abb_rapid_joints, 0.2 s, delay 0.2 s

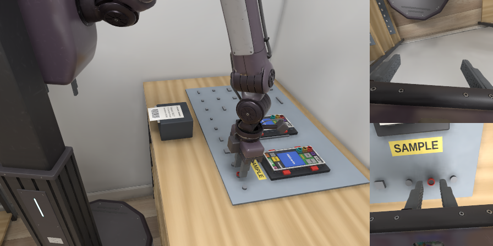R joints 40 135 -125 112 -12 12 -44, -54 -562 42, 0 0 -100, -96 -29 0, 29. L joints -28 -5 -12 133 -31 -109 37, 281 122 51, 0 0 -100, 0 100 0, 110. Torso joints 786. Base. Camera -590 -437 588, 80 6 -60, 9 -100 2
T_ROB_R: MoveAbsJ [39.6,134.9,-124.9,111.7,-12.4,11.6,-43.8], vmax, fine, tool0;
T_ROB_R: g_MoveTo 29.3;
T_ROB_L: MoveAbsJ [-28.1,-4.8,-11.7,133.5,-30.6,-109.1,37.4], vmax, fine, tool0;
T_ROB_L: g_MoveTo 110.0;
Set_torso [785.9];
Set_base [0.0,0.0,0.0];

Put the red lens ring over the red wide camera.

T_ROB_R: MoveAbsJ [40.6,133.4,-126.2,110.8,-11.7,10.9,-43.6], vmax, fine, tool0;
